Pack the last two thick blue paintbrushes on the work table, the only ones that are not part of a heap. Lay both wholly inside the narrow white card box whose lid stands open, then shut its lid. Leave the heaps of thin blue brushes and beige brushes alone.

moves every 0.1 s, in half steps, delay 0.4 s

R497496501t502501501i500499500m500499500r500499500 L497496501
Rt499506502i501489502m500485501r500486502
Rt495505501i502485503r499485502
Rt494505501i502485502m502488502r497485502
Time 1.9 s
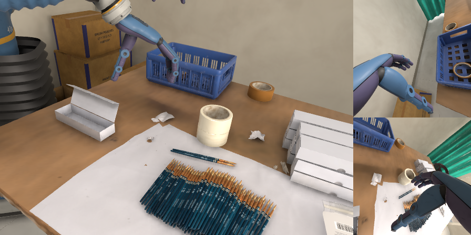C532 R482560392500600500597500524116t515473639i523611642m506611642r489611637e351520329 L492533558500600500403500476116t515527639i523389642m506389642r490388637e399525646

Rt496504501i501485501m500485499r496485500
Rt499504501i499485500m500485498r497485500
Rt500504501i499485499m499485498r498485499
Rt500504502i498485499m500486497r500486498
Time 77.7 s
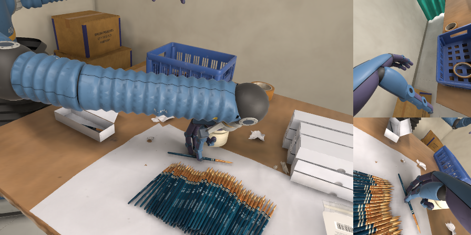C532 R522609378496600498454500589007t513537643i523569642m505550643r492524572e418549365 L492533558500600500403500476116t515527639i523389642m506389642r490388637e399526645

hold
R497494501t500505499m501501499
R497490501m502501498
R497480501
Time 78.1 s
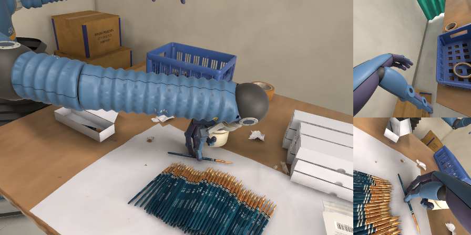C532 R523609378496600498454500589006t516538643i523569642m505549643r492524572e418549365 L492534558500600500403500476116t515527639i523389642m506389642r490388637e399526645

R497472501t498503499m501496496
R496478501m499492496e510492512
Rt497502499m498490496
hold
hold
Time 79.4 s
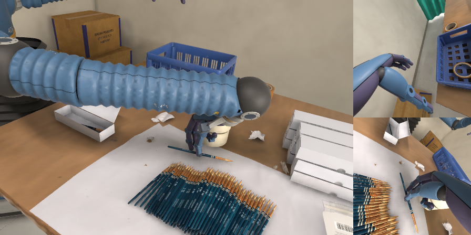C532 R522606378496600498454500589005t516541643i523569642m506552643r492524572e417546365 L492533558500600500403500476116t515527639i523389642m506389642r490388637e399526646

R437468515506504496500
R425476517510506495500
R419484517514508492500e419502441
R417488518516510491500
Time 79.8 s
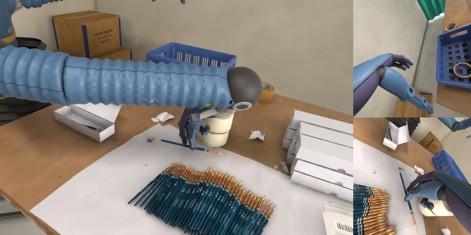C532 R516601379496600498454500589005t516541643i523569642m506552643r492524572e411545358 L492533558500600500403500476116t515527639i523389642m506389642r490388637e399526646

R415490518516510491500
R417492517516510491500
R417494517516510491500
R417492517518510492500
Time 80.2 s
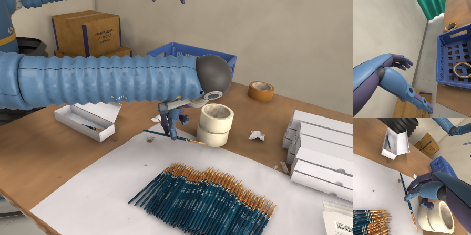C532 R502597383500600504457497590005t516541643i523569642m506552643r492524572e395545345 L492533558500600500403500476116t515527639i523389642m506389642r490388637e399526646

R417494518518510492500
R417494518516510491500
R417492517516510491500e410500471
R417492517516510491500e409504475
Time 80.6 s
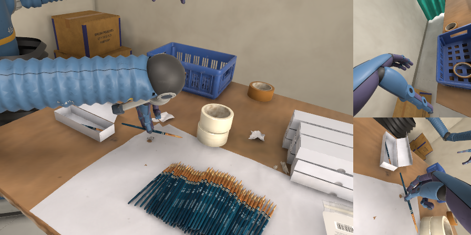C532 R485595387508599514464490593005t516541643i523569642m506552643r492524572e374546334 L492533558500600500403500476116t515527639i523389642m506389642r490388637e399526646

R417494517516508491500e409508482
R418492519516508491500e411504487
R417498523513508494500e418500491
R420500526508506496500
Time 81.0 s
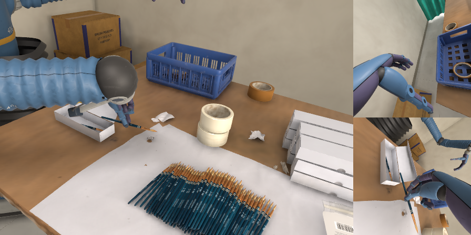C532 R468594391516596524470482593005t516541643i523569642m506552643r492524572e353545327 L492533558500600500403500476116t515527639i523389642m506389642r490388637e399526646

R424504532505502498500
R428508533
R436506530
R448504526
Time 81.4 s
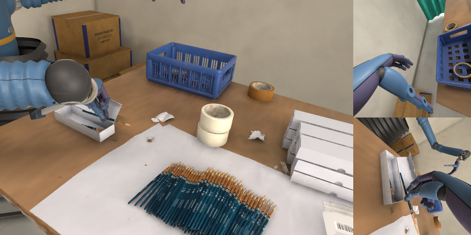C532 R451594396524592532474474593005t516541643i523569642m506552643r492524572e332546323 L492533558500600500403500476116t515527639i523389642m506389642r490388637e399526645

R461502520
R474500514
R485498505
hold
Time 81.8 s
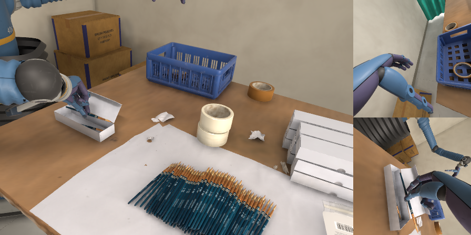C532 R436596402525591534475472593005t516541643i523569642m506552643r492524572e318545323 L492533558500600500403500476116t515527639i523389642m506389642r490388637e400526645

hold
hold
hold
R502500507
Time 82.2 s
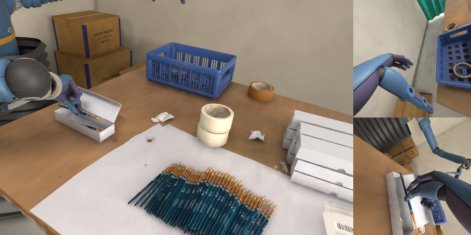C532 R430597405525591534475472593005t516541643i523569642m506552643r492524572e313545323 L492533558500600500403500476116t515527639i523389642m506389642r490388637e400526645

R506508513501498503500
R505514515500498506500
R506518513495498507500
R505520510491500507500
R502522507486500508500
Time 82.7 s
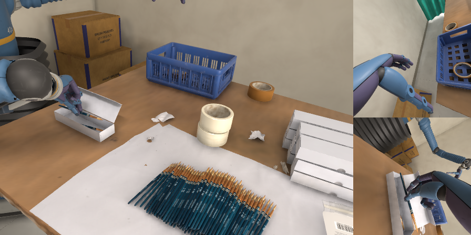C532 R431597406525591534475472593005t516541643i523569642m506552643r492524572e314545323 L492533558500600500403500476116t515527639i523389642m506389642r490388637e400526645

R501520504487500506500
R499516504492500504500
R499512504495500502500
R497508501495500502500
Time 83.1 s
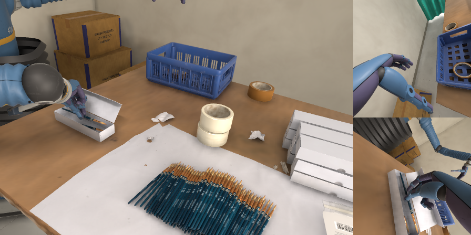C532 R432602408519593531476474593005t516541643i523569642m506552643r492524572e320544323 L492534558500600500403500476116t515527639i523389642m506389642r490388637e400526645

R497504501
hold
hold
hold
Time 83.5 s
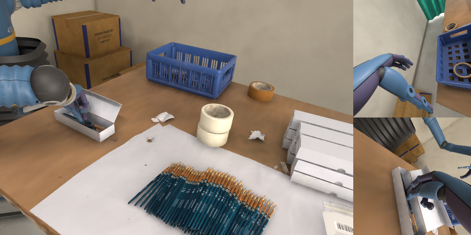C532 R432607408516595525476479595005t516541643i523569642m506552643r492524572e323543323 L492533558500600500403500476116t515527639i523389642m506389642r490388637e400526645

Rt500491501m500499500
Rt501484502m500499500
Rt502483502m500501500
R499496502t501485501m500501500
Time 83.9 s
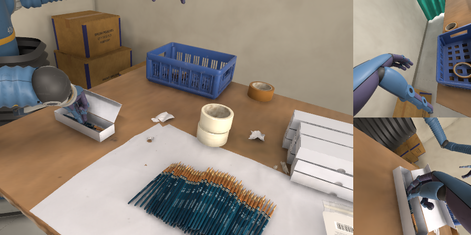C532 R432607408516596524476480595005t516541643i523569642m506552643r492524572e324543323 L492533558500600500403500476116t515527639i523389642m506389642r490388637e399526645

Rt499498500
Rt498506499
Rt497515498
R497496501t499511499
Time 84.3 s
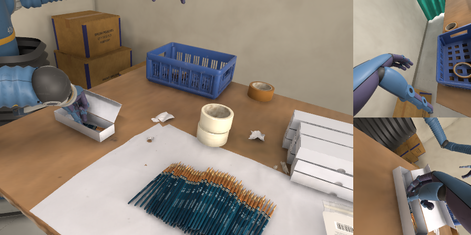C532 R432607408516596524476480595020t517525645i523569642m506551643r492524572e324543323 L492533558500600500403500476116t515527639i523389642m506389642r490388637e399526645

Rt500502500
Rt501495500
Rt501493501
Rt500494500
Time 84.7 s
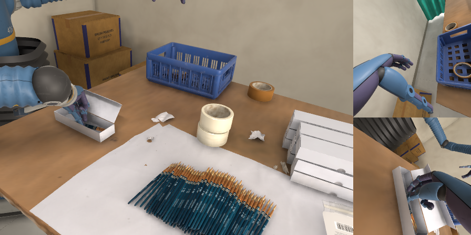C532 R432607408516596524476480595011t514534644i523569642m506552643r492524572e324543323 L492533558500600500403500476116t515527639i523389642m506389642r490388637e400526645

R497494501t500495500
R498482499505500498500
R497468497511500493500
R491452490514500490500e470512500
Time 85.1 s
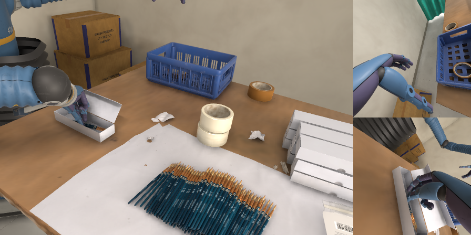C532 R432607408516596524476480595015t515530644i523569642m506552643r492524572e324543323 L492533558500600500403500476116t515527639i523389642m506389642r490388637e400526645

R488438487514500490500
R491428495500500500500
R498432506483498511500
R505438515476498514500
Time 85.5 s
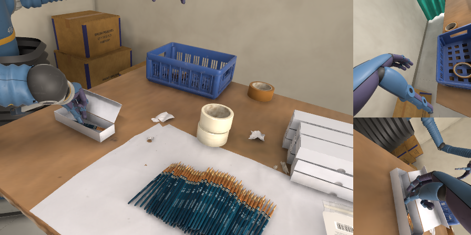C532 R432603407519594529476476594017t515528644i523569642m506552643r492524572e322543323 L492534558500600500403500476116t515527639i523389642m506389642r490388637e400526645

R505448517476498514500 L499498502
R503456516480498514500
R502466513483498511500
R499478508
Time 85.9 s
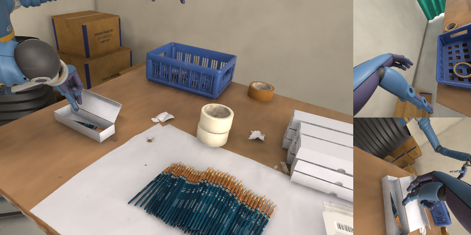C532 R431589407516595526475479594017t515528644i523569642m506552643r492524572e320544323 L492533558500600500403500476116t515527639i523389642m506389642r490388637e399526646

R499490504497500501500 L497496501
hold
R497496501
R499496504497500501500
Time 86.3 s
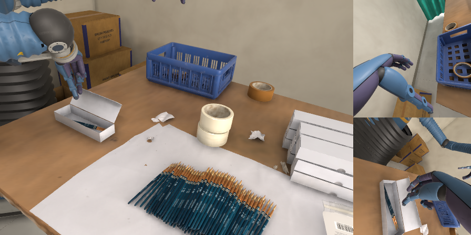C532 R432582409508599512475490596017t515528644i523569642m506552643r492524572e330542323 L492534558500600500403500476116t515527639i523389642m506389642r490388637e399526646

R509492522492500505500
R523488542484500509500
R535484562476500513500
R542484573470500517500 L499498504
R541494575468500518500 L497496503
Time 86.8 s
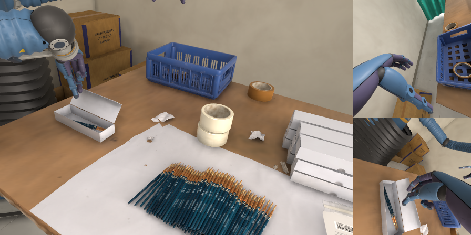C532 R432582409507599511476491597017t515528644i523569642m506552643r492524572e331542323 L492533558500600500403500476116t515527639i523389642m506389642r490388637e399526646

R535508566468500518500
R531520560470500519500
R528528553472500518500 L496494501
R517542536481500510500
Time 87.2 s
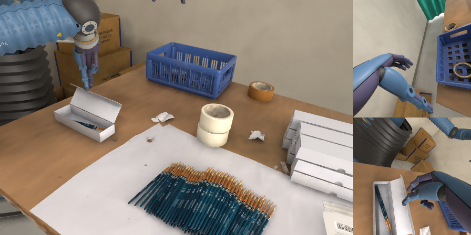C532 R438579420497600495476504597017t515528644i523569642m506552643r492524572e354542327 L492534558500600500403500476116t515527639i523389642m506389642r490388637e399526645

R505552515
R493548495
R488534485 L495496502
R482508474505500498500 L497498501
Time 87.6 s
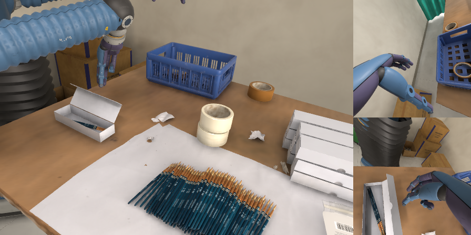C532 R445584431483595473474522594017t515528644i523569642m506552643r492524572e380545337 L492533558500600500403500476116t515527639i523389642m506389642r490388637e399526645

R478486466509500493500
R475474463517500487500 L497496501
R474474465527500484500
R475480463530500481500
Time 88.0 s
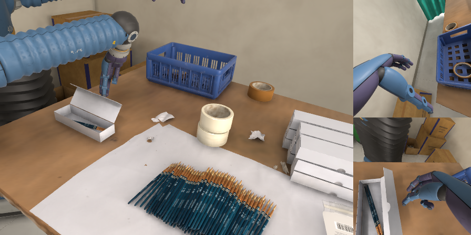C532 R445594431482594470474525593017t515528644i523569642m506552643r492524572e381547337 L492533558500600500403500476116t515527639i523389642m506389642r490388637e399525646

R477488464530500481500
R476494466532500482500t499498500
R476500466532500482500e409492482
R473506463522500487500e418500485
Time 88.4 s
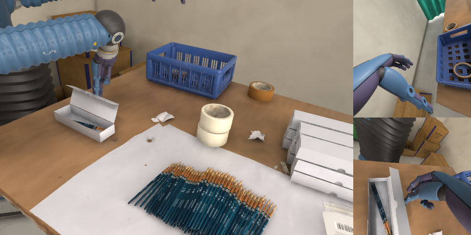C532 R441591424490598483475514596017t515528644i523569642m506552643r492524572e366544331 L492533558500600500403500476116t515527639i523389642m506389642r490388637e399526645

R474514461514500492500t500499500
R478522466
R484528475
R488526485
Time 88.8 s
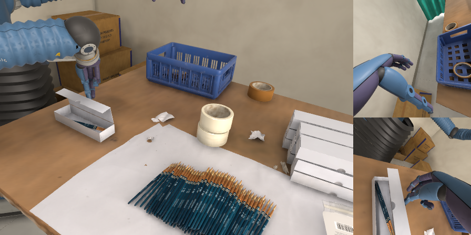C532 R437590418503600506476495597018t515527644i523569642m506552643r492524572e344541325 L492534558500600500403500476116t515527639i523389642m506389642r490388637e399526645

R492520493
R494512498
R496508499
R496506499
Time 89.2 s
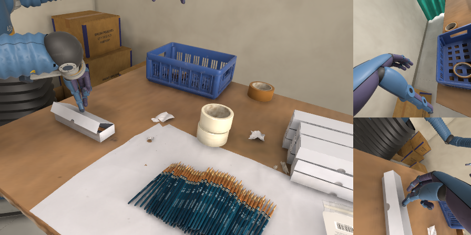C532 R433595411507599512476490596019t515527644i523569642m506552643r492524572e333541323 L492533558500600500403500476116t515527639i523389642m506389642r490388637e399526645

R497504501
R497500501
Rt501499500
hold
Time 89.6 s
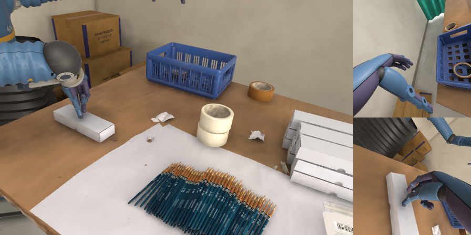C532 R432599409507599512476490596019t515527644i523569642m506552643r492524572e331541323 L492533558500600500403500476116t515527639i523389642m506389642r490388637e399526645

Rt501498500
R497496501t500496500i500491500m500508499r499500523
R497478501t500491500i500494500m500512499r498540566
R497454501t500486500i500499500m500514500r498544560
R495432496t500487500i500507500m500512501r499538532
R493418489t500489499i500510500m500511500r500521505
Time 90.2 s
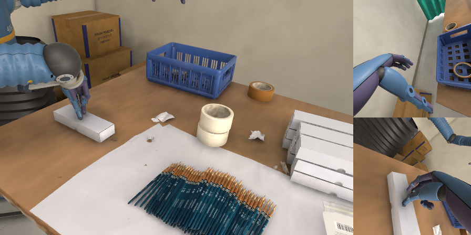C532 R432600409507599512476490596019t515527644i523569642m506552643r492524572e331540323 L492534558500600500403500476116t515527639i523389642m506389642r490388637e399526645

R490412486t500491499i500511500m500511500r500514502
R491416484t500490499i500511500m500511500r500515502
R492426486t500489499i500511500m500511500r500514501e502506501
R494438487t500489498i500511500m500510500r500512500e504510499
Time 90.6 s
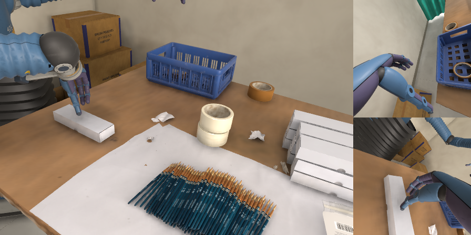C532 R432592409507599512476490596038t515514644i523566642m506567642r490563636e330540323 L492534558500600500403500476116t515527639i523389642m506389642r490388637e399526645

R493452491500500500500t500489498i500511500m500510500r500512500
R494460493t500490501i500511500m500511500r500511500
R494482498t500488499i500511500m500511500r500511500
Rt501494501i500511500m500511500r500511500
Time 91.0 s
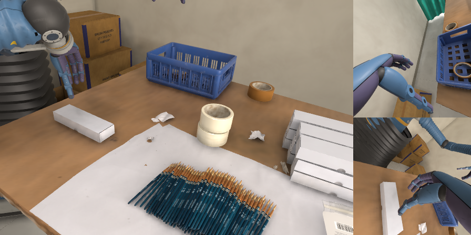C532 R430575405507599512476490596064t515502643i523580642m506581642r490580638e328540323 L492533558500600500403500476116t515527639i523389642m506389642r490388637e399526645

Rt500489497i500511500m500511500r500511500
Rt500489497i500510500m500511500r500511500
Rt500488496i500509500m500509500r500509499
hold
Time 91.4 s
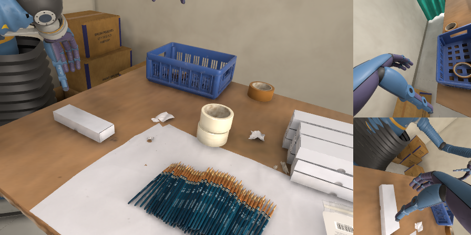C532 R429568403507599512476490596091t515489643i523595642m506595642r490596638e328541323 L492534558500600500403500476116t515527639i523389642m506389642r490388637e399526645

R497496501
hold
hold
hold
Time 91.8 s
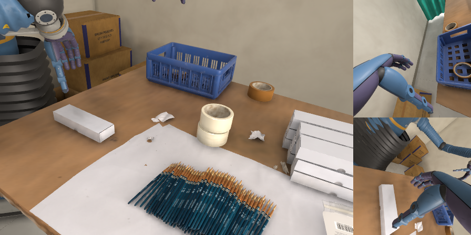C532 R430568404507599512476490596116t515476640i523608642m506609642r490610638e329541323 L492533558500600500403500476116t515527639i523389642m506389642r490388637e399526645

hold
hold
hold
hold
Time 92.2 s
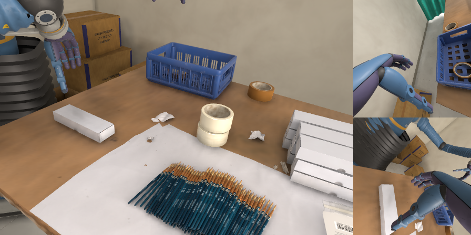C532 R430568404507599512476490596116t515473639i523611642m506611642r490612637e329541323 L492533558500600500403500476116t515527639i523389642m506389642r490388637e399526645

hold
hold
hold
hold
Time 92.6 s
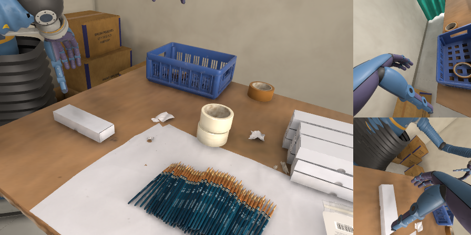C532 R430568404507599512476490596116t515473639i523611642m506611642r490612637e329541323 L492533558500600500403500476116t515527639i523389642m506389642r490388637e399526645

done
